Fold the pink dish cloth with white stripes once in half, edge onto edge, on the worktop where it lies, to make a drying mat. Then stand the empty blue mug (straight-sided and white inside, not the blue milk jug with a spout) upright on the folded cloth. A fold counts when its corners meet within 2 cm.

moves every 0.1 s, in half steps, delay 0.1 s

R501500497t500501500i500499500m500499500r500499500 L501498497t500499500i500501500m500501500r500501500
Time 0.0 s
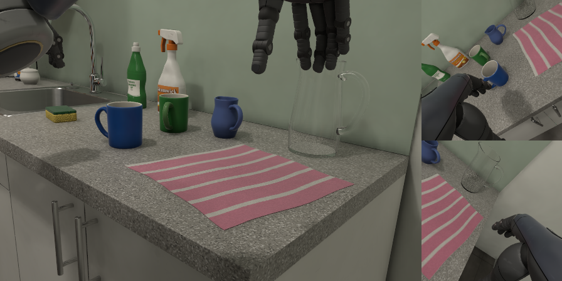C516 R524507362500600500567500574096t515488623i521606624m504606625r487607622l472604602e447498342 L420513415500600500433500426096t515512623i521394624m504394625r487393622l472396602e337505396

R501508502t500509501i500491501m500491500r500491500l500493504 L515506499t500491501i500509501m500509500r500509500l500507504
R503520507500502500500t500512501i500487501m500488500r500488500l500491505 L538516506500502500500t500488501i500513501m500512500r500512500l500509505
R505532515500506500500t500515501i500487501m500488500r500488500l501491504 L562526515500506500500t500485501i500514501m500512500r500512500l501509504
R508544523500508500500t500513500i500488500m500488500r500488500l501490504 L583534521500506500500t500487500i500512500m500512500r500512500l501510504
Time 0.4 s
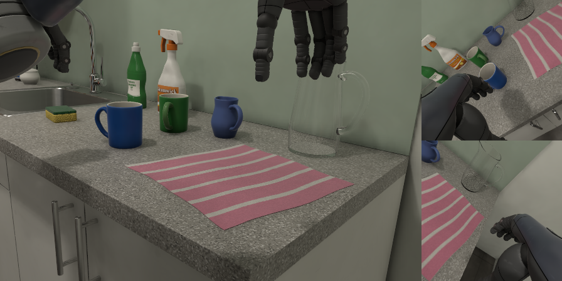C516 R525511365500600499568500573078t515500624i521592626m504595625r488595622l472596607e446501341 L427517417500600499432500427078t515500624i521408626m504406625r488405622l472404607e342506400

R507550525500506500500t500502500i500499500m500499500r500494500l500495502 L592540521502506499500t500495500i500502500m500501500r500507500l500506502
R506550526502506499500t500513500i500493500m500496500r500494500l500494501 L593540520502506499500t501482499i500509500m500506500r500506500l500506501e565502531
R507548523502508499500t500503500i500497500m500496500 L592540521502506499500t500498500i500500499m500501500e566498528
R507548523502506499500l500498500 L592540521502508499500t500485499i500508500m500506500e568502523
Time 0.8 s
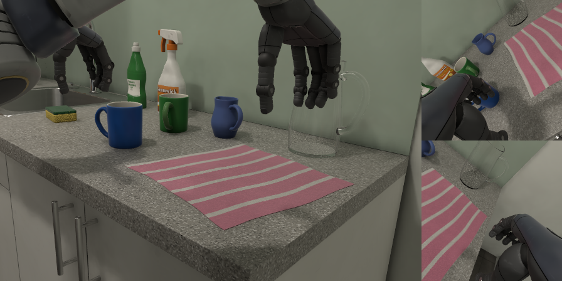C516 R527522371500600500572500569059t515512625i521584626m504588625r488586622l473585610e444508338 L448526422500600499428499430055t516485624i521417625m504412625r488414622l473413609e357506407

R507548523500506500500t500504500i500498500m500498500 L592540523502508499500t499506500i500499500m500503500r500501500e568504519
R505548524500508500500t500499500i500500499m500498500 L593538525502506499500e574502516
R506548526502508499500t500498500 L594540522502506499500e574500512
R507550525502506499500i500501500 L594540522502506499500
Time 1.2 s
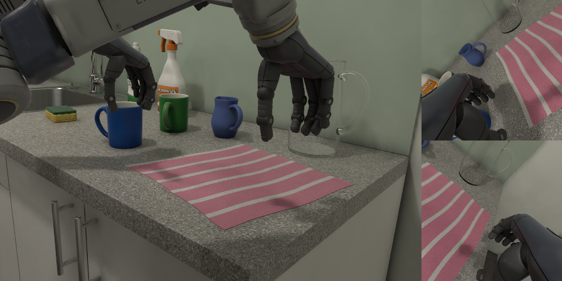C516 R528531376500600499575500566057t515512625i521583625m504585625r488585622l474583611e443511336 L465534427499600500425499434058t515489624i521416626m504415625r488415622l473413609e369506410

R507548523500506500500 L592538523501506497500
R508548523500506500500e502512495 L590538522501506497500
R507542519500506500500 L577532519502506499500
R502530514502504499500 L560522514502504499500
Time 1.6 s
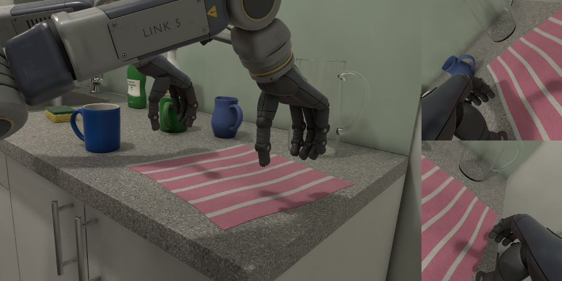C516 R530543383500600499578501562060t515509625i521584625m504584625r488585622l474583611e444515334 L487544432499600500421499438060t515491624i521416625m504415625r488415622l473413609e389506410

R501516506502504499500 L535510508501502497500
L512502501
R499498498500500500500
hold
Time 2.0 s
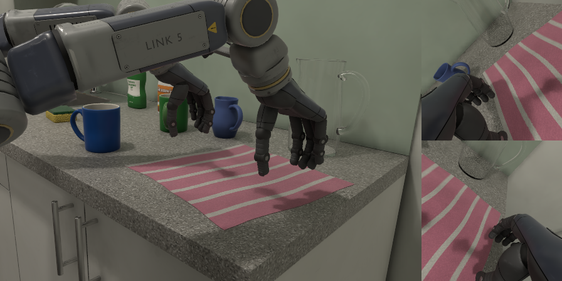C516 R530545384500600500579500561060t515509625i521584625m504584625r488585622l474583611e444516334 L491545434500600500421500439060t515491624i521416625m504415625r488415622l473413609e393506410

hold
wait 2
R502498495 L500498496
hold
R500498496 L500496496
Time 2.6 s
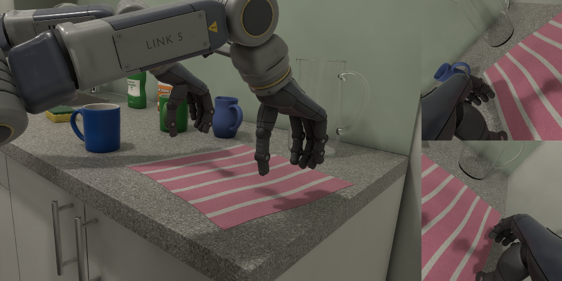C516 R530545384500600500579500561060t515509625i521584625m504584625r488585622l474583611e444516334 L491545434500600500421500439060t515491624i521416625m504415625r488415622l473413609e393506410

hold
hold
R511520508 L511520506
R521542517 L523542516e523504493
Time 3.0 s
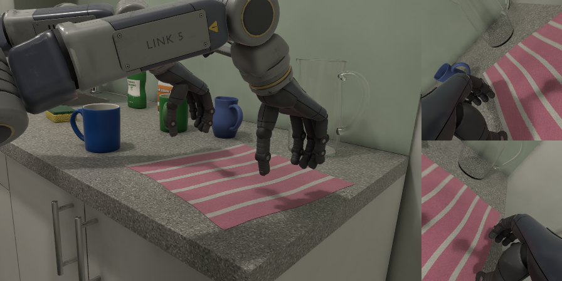C516 R530545384500600500579500561060t515509625i521584625m504584625r488585622l474583611e444516334 L492545433500600500421500439060t515491624i521416625m504415625r488415622l473413609e393506410

R520552515 L522552514e523506492
R513548509 L513546509
R504538505 L504538503
R499528498 L499528498
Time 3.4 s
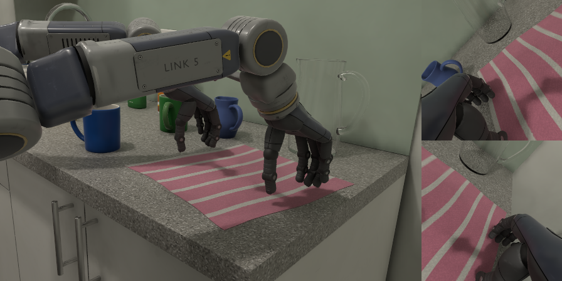C516 R534555387500600500579501561060t515509625i521584625m504584625r488585622l474583611e448518333 L496555437500600500421500439060t515491624i521416625m504415625r488415622l473413609e397508408

R498514496 L498514496
hold
L499506498
hold
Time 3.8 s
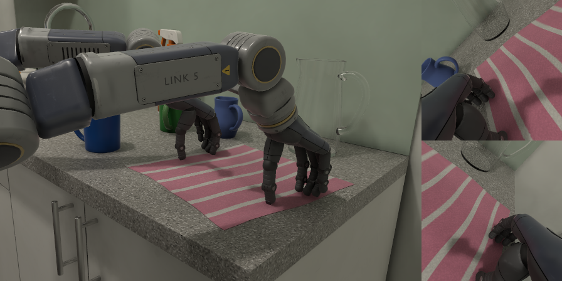C516 R534558387500600500579500561060t515510624i521584625m504584625r488585622l474583611e448520332 L496558437500600501421501439060t515490624i521416625m504415625r488415622l473413609e397509407

Rt500504500i500496500m500496500r500496500 Lt501495500i500504500m500504500r500504500l500506500
Rt500505500i500495500m500495500r500495500l499503498 L498504496i500505500m500505500r500505500
R499502498i500495500r500495500 Li500505500r500505500l500506500
Rt500505500i500495500m500495500r500495500 L499502498t500495500i500505500m500504500r500505500l500506500
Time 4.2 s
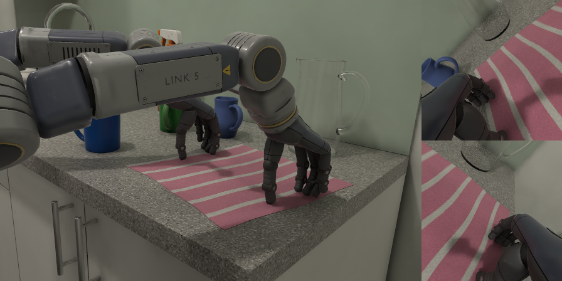C516 R534558387500600500579500561056t515510624i521581625m504581625r488582622l474583611e448520332 L496558437500600501421501439055t515489624i521419625m504418625r488418622l473418609e397509407

Rt500505500i500495500m500495500r500495500l499503498 Li500505500m500504500r500505500l500506500
Ri500495500m500495500r500495500l499503498 Lt500496500i500505500m500504500r500505500l500506500
Rt500504500i500495500m500495500r500495500l499508498 Lt500496500i500505500m500504500r500505500l500506500
Rt500505500i500495500m500495500r500495500 Lt500496500i500505500m500504500r500505500l500506500
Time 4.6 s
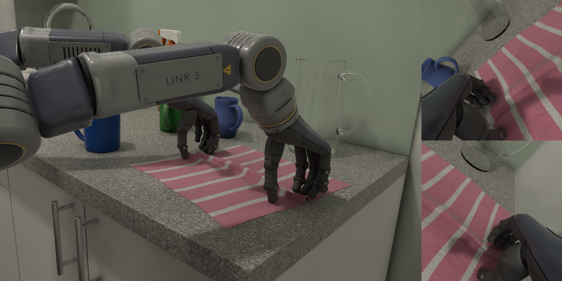C516 R534558387500600500579500561045t515515624i521575625m504575625r488575622l473583611e448520332 L496558437500600500421500439045t515484624i521425626m504424625r488425622l473426609e397509407

Ri500495500m500495500r500495500 Lt500496500i500506500m500504500r500505500l500505500
Rt500505500i500495500m500495500r500495500 Lt500496500i500506500m500504501r500505500l500505500
Rt500505500i500495500m500495500r500495500 Lt500496500i500506500m500504501r500505500l500505500
Rt500505500i500495500m500495500r500495500 Lt500495500i500506500m500505500r500505500l500505500
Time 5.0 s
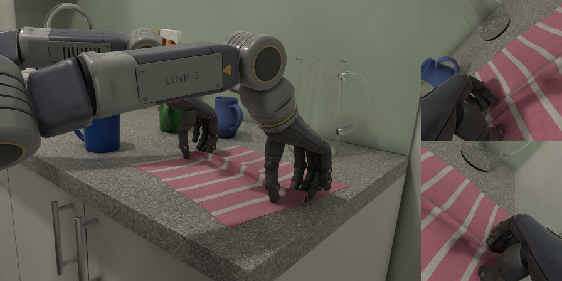C516 R534558387500600500579500561036t515519625i521569625m504569625r488569622l472590609e448520332 L496558437500600500421501439036t515480624i521430626m504428625r488431622l472432609e397509407

Rt500505500i500495500m500495500r500495500 Lt500495500i500506500m500505500r500505500l500504500
Rt500505500i500495500m500495500r500495500 Lt500495500i500506500m500505500r500505500l500504500
Rt500505500i500494500m500495500r500495500 Lt500495500i500506500m500505500r500505500l500504500
Rt501505500i500494500m500495500r500494500 Lt500495500i500506500m500505500r500505500l500504500
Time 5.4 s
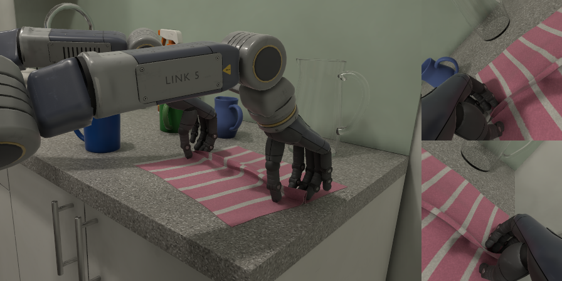C516 R534558387500600500579500561025t514523625i521563626m504563625r488563622l472591609e448520332 L496558437500600500421501439024t515475624i521437626m504435625r488437622l472438609e397509407

Rt501506500i500494500m500495500r500494500 Lt500495500i500506500m500505500r500505500l500505500
Rt500506500i500494500m500495500r500494500 Lt500495500i500507500m500505500r500505500l500505500
Rt500506500i500494500m500495500r500494500 Lt500495500i500507499m500505500r500505500l500505500
Rt500506500i500494500m500495500r500494500 Lt500494500i500507499m500505500r500505500l500505500
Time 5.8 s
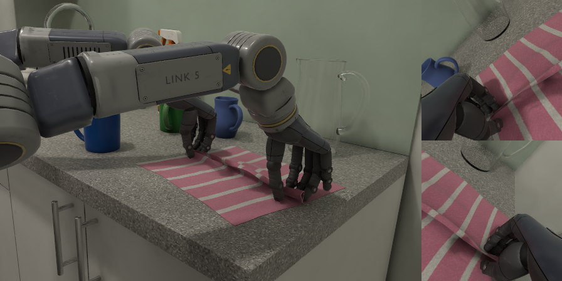C516 R534558387500600500579500561013t515529625i521556626m504557625r488556622l472591609e448520332 L496558437500600500421501439011t515469625i521445626m504441625r488443622l472444609e397509407

Rt500506500i500493499m500495500r500494500 Lt500494500i500506499m500505500r500505500l501505500
R500504496t500507499i500494498m500495500r500495499 Lt500494500i500505499m500505500r500506500
Rt500507500m500495500 Lt500493500m500505500r500505500
Rt500503500i500499500m500498500 Lt500497499m500505500l500501500
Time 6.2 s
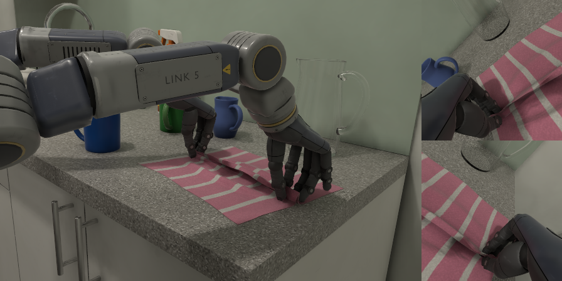C516 R534558387500600500579500561000t515534625i521548625m504551626r488549622l472591609e448520332 L496558437500600500421500439001t515465625i521450626m504448625r488450622l473450609e397509407

Rt501508498i500497499m500498499 Lt500494498m500501499
Rt501514496i499494498m500496498 Lt500488497i499506498m500502499
Rt502516495i499493497 Lt501484495i499507497m500502498
Lt501482495i499508497
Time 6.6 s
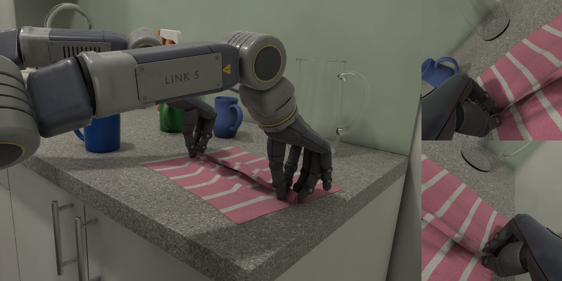C516 R534558387500600500579500561000t515536625i521548625m504548625r488547621l472591609e448520332 L496558437500600500421500439000t515465626i521451625m504450625r488453622l472451609e397509407

Ri499492497 Lm500503498
hold
hold
hold
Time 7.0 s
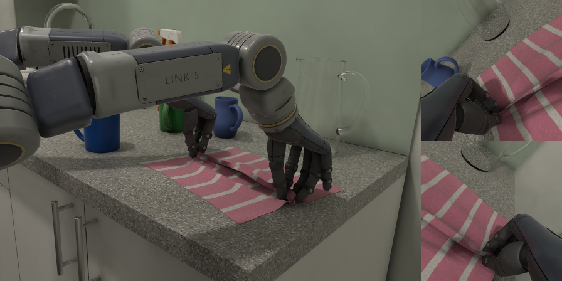C516 R534558387500600500579500561000t515536625i521548625m504548625r488547621l472591609e448520332 L496558437500600500421500439000t515463625i522450626m504450625r488453622l472451609e397509407

R501484497 L499484498
R502464499 L500464500
R503452501e501476517 L503454501
R501456497e503476516 L500458500
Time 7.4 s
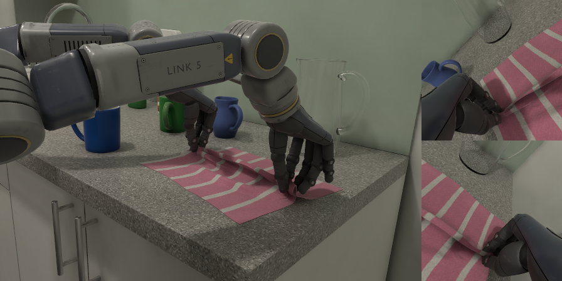C516 R535554388500600500579500561000t515536625i521548625m504547625r488547621l472591609e448518333 L496554437500600500421500439000t515463625i522450626m504450625r488453622l472451609e397508408

R500474496e504486509 L498472496
hold
L501498497
hold
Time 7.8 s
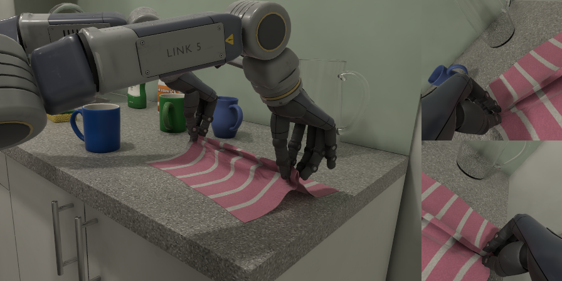C516 R535549387500600500579500561000t515536625i521548625m504547625r488547621l472591609e448515335 L496549437500600500421500439000t515463625i522450626m504450625r488453622l472451609e398506409

R499498498
R499498498
hold
hold
R499494498 L499496498
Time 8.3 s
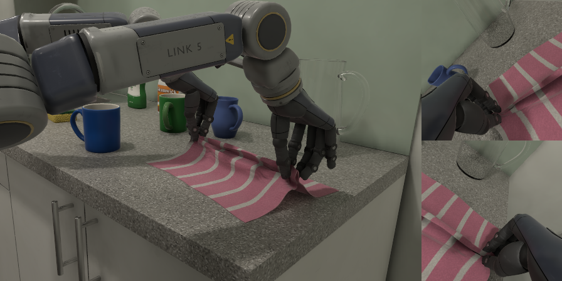C516 R535549388500600500579500561000t515536625i521548625m504547625r488547621l472591609e448515335 L496549437500600500421500439000t515463625i522450626m504450625r488453622l472451609e398505409

R504474500 L503474501
R509450505 L509448505
R512430507 L512428507e520458510
R515418508 L515418508e525450510
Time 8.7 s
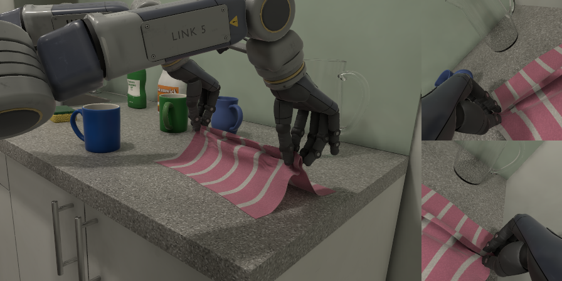C516 R536540389500600500579500561000t515536625i521548625m504547625r488547621l472591609e451510338 L498540439500600500421500439000t515463625i522450626m504450625r488453622l472451609e400500410

R515414508 L515414508e528450507
R514416507 L514416507e530452503
R511430506 L511430506e525458502
R508448503 L508448503
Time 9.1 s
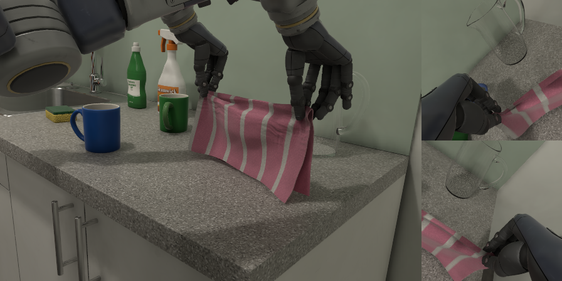C516 R540522391500600500579500561000t515536625i521548625m504547625r488547621l472591609e455500343 L501523441500600500421500439000t515463625i522450626m504450625r488453622l472451609e405490411

R503472501 L503472501
R502490499
L499498498
hold
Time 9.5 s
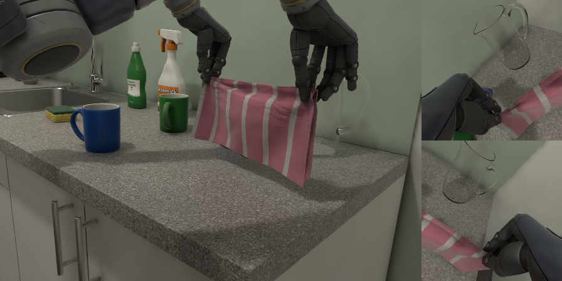C516 R540519392500600500579500561000t515536625i521548625m504547625r488547621l472591609e457498343 L502519441500600500421500439000t515463625i522450626m504450625r488453622l472451609e406488411

hold
hold
R498500496
R496500497
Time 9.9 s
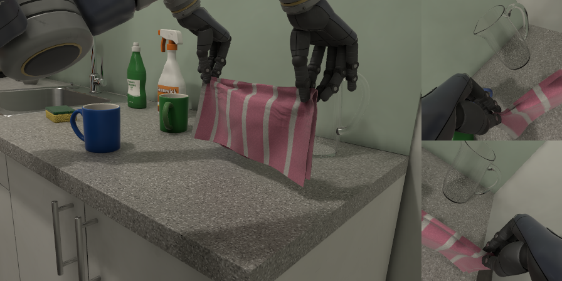C516 R540519392500600500579500561000t515536625i521548625m504547625r488547621l472591609e457498343 L502519441500600500421500439000t515463625i522450626m504450625r488453622l472451609e406488411

hold
hold
L498498496
hold
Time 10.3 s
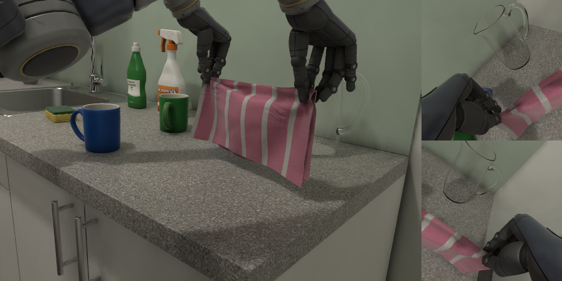C516 R540519392500600500579500561000t515536625i521548625m504547625r488547621l472591609e456498343 L502519441500600500421500439000t515463625i522450626m504450625r488453622l472451609e406488411

hold
hold
hold
hold
hold
